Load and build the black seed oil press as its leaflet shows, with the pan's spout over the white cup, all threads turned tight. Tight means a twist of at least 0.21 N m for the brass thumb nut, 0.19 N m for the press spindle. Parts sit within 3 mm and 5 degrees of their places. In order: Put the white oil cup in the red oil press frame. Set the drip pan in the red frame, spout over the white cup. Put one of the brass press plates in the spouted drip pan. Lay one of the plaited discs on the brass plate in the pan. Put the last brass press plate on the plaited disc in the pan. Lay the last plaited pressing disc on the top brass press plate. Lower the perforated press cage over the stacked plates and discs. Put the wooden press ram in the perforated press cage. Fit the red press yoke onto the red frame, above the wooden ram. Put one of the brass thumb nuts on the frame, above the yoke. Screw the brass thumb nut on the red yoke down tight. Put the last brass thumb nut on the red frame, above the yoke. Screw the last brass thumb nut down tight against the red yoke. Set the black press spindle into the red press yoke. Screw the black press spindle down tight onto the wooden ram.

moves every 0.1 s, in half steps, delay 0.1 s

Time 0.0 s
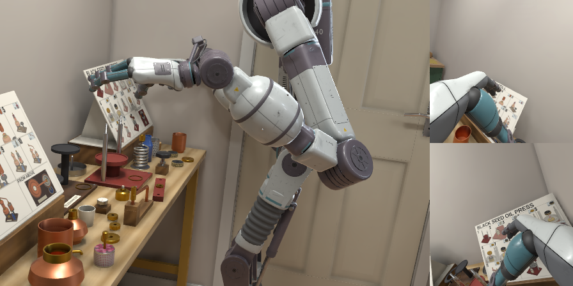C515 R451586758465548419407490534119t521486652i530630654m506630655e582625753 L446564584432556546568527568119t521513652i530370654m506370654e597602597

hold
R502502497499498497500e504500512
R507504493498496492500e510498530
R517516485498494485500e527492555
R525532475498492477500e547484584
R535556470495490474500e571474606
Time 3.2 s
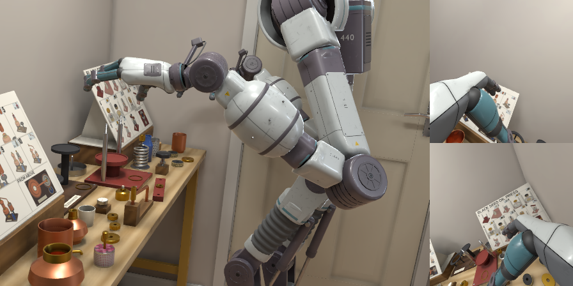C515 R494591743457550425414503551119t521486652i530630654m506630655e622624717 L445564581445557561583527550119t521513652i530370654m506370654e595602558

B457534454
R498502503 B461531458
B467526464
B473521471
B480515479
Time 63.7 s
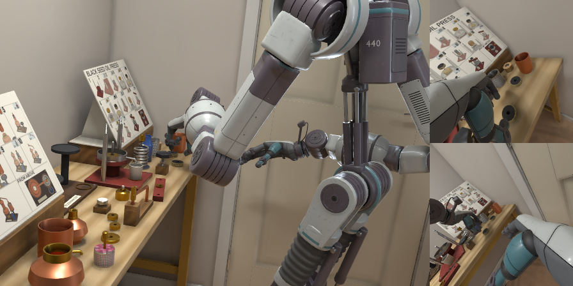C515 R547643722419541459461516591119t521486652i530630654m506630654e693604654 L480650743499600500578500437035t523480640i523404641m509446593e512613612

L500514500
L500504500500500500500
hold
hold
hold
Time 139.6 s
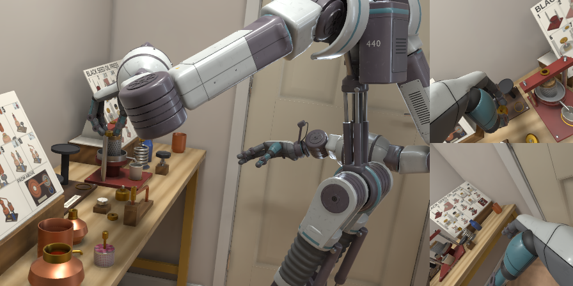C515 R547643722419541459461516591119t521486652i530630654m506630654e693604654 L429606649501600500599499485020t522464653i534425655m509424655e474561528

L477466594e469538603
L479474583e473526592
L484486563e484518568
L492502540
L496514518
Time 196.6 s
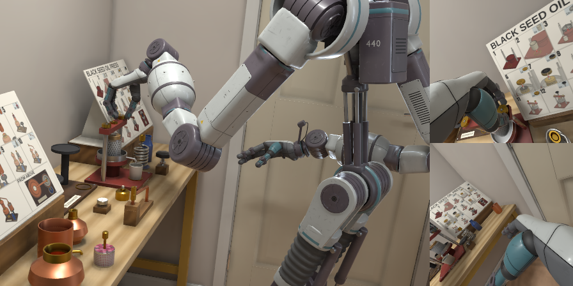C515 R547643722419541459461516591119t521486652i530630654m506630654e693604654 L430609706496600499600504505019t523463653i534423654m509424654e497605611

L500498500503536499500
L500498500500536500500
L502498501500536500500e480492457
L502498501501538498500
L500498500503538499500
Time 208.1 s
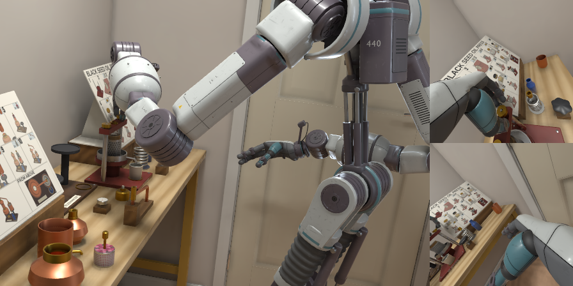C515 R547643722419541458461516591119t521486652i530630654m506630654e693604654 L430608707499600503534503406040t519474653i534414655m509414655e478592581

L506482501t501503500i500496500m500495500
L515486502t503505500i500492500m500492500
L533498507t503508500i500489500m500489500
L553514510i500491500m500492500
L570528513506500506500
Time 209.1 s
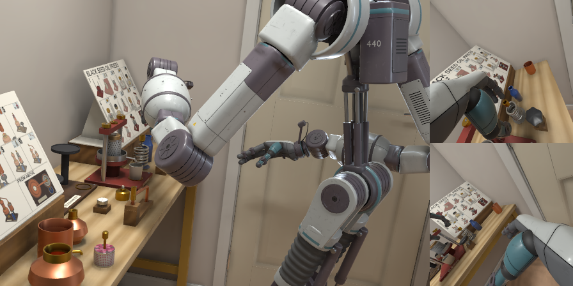C515 R547643722419541458461516591119t521486652i530630654m506630654e693604654 L456617713492599510534513407061t521482653i534401655m509401655e491602577

L554560522482500487500
L537560516487500490500
L519552507494500494500
L509538501
L501520498
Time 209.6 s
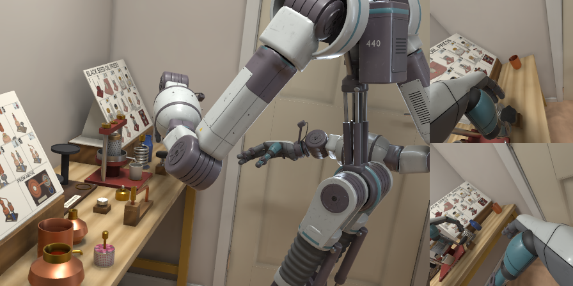C515 R547643722419541458461516591119t521486652i530630654m506630654e693604654 L468632717500600500536500407061t522482653i534401655m509401655e497607584

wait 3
L500500500
hold
hold
L500508500
L500518500
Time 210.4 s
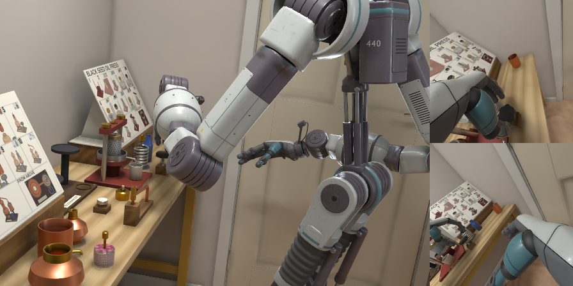C515 R547643722419541458461516591119t521486652i530630654m506630654e693604654 L468634716500600500536500407061t522482653i534401655m509401655e498608584

L500530500
L500534500
L500530500
L500520500
L500512500
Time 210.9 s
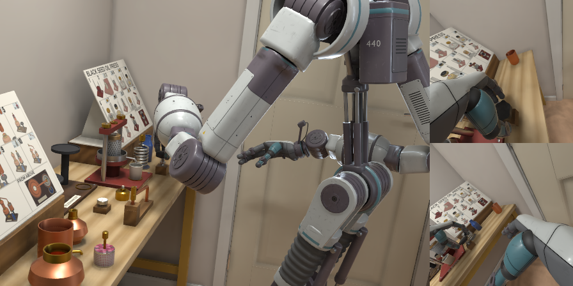C515 R547643722419541458461516591119t521486652i530630654m506630654e693604654 L468641716500600500536500407061t522482653i534401655m509401655e500609583

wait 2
Lt500498500i500502500m500502500
Lt500495500i500505500m500505500
Lt500495500m500505500
Lt500496500i500505500m500505500
Lt500496500i500505500m500505500
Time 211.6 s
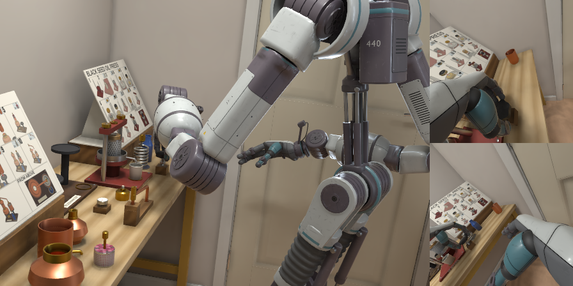C515 R547643722419541458461516591119t521486652i530630654m506630654e693604654 L468643716500600500536500407053t522479653i534405655m509405655e501609582

Li500505500m500505500
Lt500497500i500505500m500505500
Lt500501500i500501500m500500499
Lt500494499i500502499m500503499
Lt501487498i499505499m500506498
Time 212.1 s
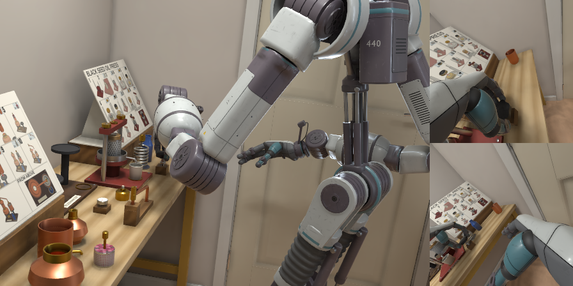C515 R547643722419541458461516591119t521486652i530630654m506630654e693604654 L468643716500600500536500407047t522477653i534411655m509410655e501609582

Lt501481497i499508499m500509498
Li499508499
Lt501482497i499509499m500509498
Li499509498
hold
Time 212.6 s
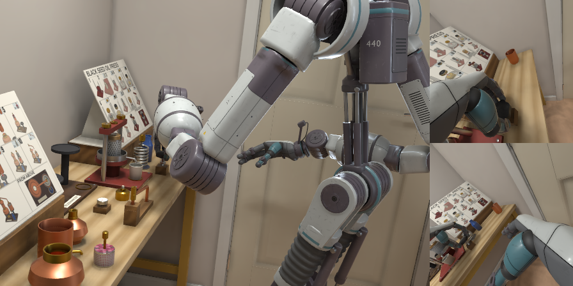C515 R547643722419541458461516591119t521486652i530630654m506630654e693604654 L468643716500600500536500407044t522475653i534411655m509410655e501609582

L500498500
L500488500
L500474500
L500452500500498500500
L498432499500492500500
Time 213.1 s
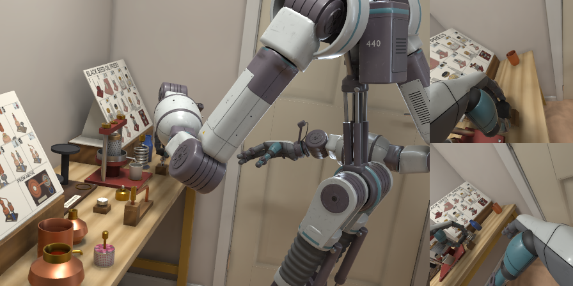C515 R547643722419541459461516591119t521486652i530630654m506630654e693604654 L468639716500600500536500407044t522475653i534411655m509411655e500609583

L492416497500480500500
L488412493498470499500
L483418489498464499500
L478426486498462499500
L471436482500462500500
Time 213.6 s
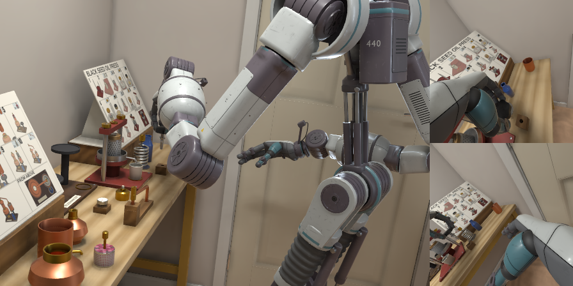C515 R547643722419541458461516591119t521486652i530630654m506630654e693604654 L465618715500600500556500417044t522475653i534411655m509411655e498608588

L468442480499462502500
L464448478497462501500
L463450477497462501500
L461454476499462502500
L459458475499460502500
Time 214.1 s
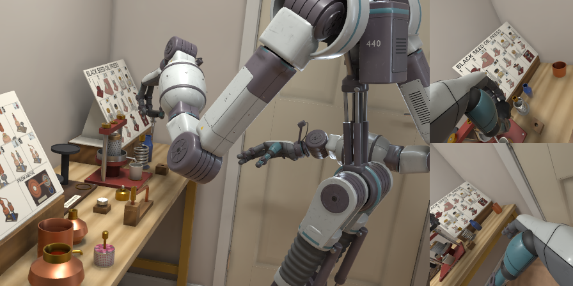C515 R547643722419541459461516591119t521486652i530630654m506630654e693604654 L456603709500600500581500442044t522475653i534411655m509411655e498608596

L456462472498460499500
L456462472498462499500
L453464470497462501500
L449466468499462502500
L446466466499462502500
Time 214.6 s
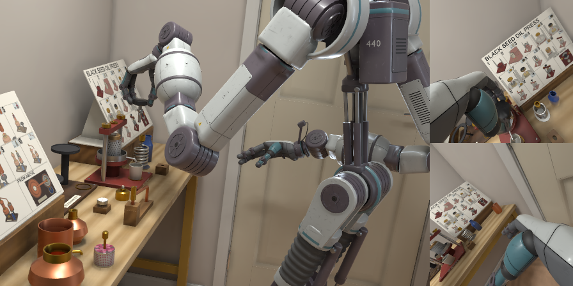C515 R547643722419541459461516591119t521486652i530630654m506630654e693604654 L444593701501600500596499474044t522475653i534411655m509411655e495605603

L443470462497462501500
L441472463497464501500
L442478464499468502500e518504547
L454496471499476502500e537514547
L472516480497484501500e525512520
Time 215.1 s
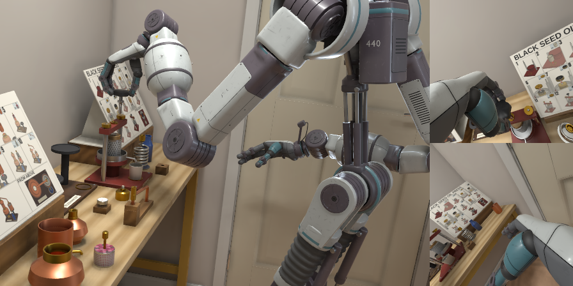C515 R547643722419541459461516591119t521486652i530630654m506630654e693604654 L430586691501600501600499505044t522475653i534411655m509411655e493603611

L483522489
L494526494
L497516498
L500506500
L502500501500498500500
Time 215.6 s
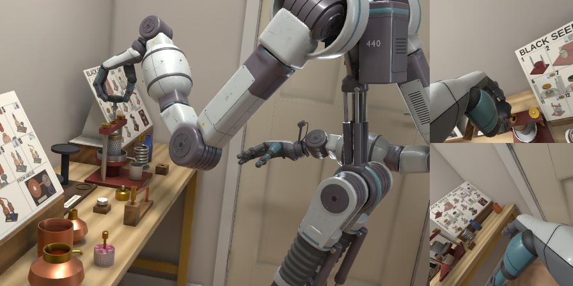C515 R547643722419541459461516591119t521486652i530630654m506630654e693604654 L426591689500600500600500510044t522475653i534411655m509411655e498605612

hold
hold
hold
L500506500
L499512502
L499520502
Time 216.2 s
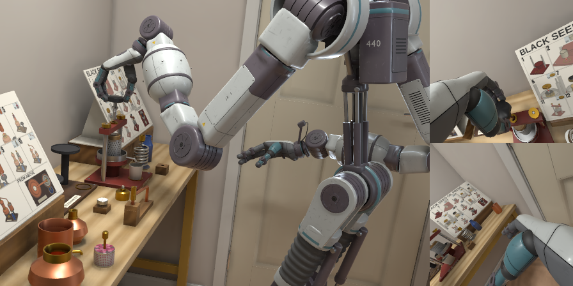C515 R547643722419541459461516591119t521486652i530630654m506630654e693604654 L427591689500600500599500511044t522475653i534411655m509411655e498606612

L500524500
L501526498
L500524500
L500520500
L502516501
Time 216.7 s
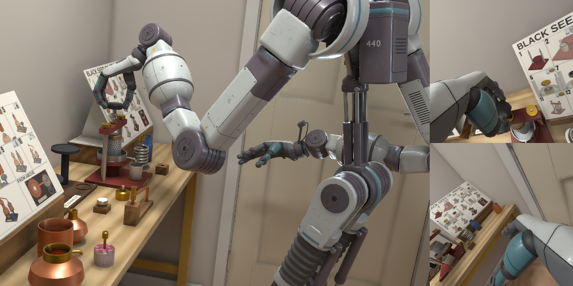C515 R547643722419541458461516591119t521486652i530630654m506630654e693604654 L427597690500600500599500511044t522475653i534411655m509411655e501608610

hold
hold
hold
L500500500500546500500
L502500501500590500500e474496406
